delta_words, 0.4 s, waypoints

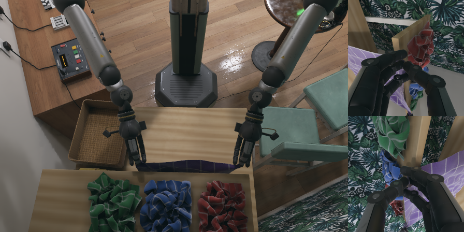R -151 849 178, 21 46 -86, -11 89 45, 0, tips 0 -4 145, 23 -1 145, 0 12 149, -23 -5 144. L 218 854 170, -24 47 -85, -14 -88 -45, 0, tips 0 3 144, 23 -7 145, 0 -10 149, -23 5 144. Base. Camera 2008, -2 93 38, 100 3 0

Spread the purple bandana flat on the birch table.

R right 1 down 21 away 9 tipaway 1 cw 2t500512494i500501500m500487495r500500500 L down 7 away 10 tipaway 1 ccw 2t500491495i500500500m500512495r500500500 B500500500
